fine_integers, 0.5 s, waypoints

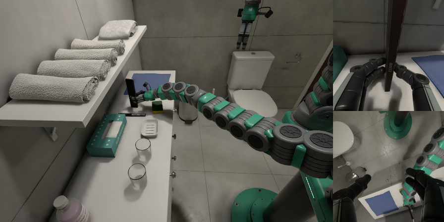R 455 -279 406, 0 0 -100, 16 99 0, 76, tips 0 -48 145, 12 46 146, -12 46 146. L 1013 -181 79, 96 3 -29, 3 -100 0, 10, tips 0 14 146, 12 -13 147, -12 -13 147. Camera 564 567 656, 24 -73 -64, -96 -28 -4
45452,-27900,40575,-2543,-31312,1,7639,0,-4757,14536,1152,4593,14645,-1152,4593,14644,101300,-18139,7921,-25078,-411,-18570,994,0,1448,14554,1152,-1259,14665,-1151,-1253,14662

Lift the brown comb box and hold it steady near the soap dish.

50936,-26588,37352,-1862,-32190,-221,7655,0,-4721,14498,1151,4630,14644,-1152,4631,14644,99026,-16596,11266,-26145,15,-17322,0,0,819,14301,1152,-706,14470,-1152,-700,14467
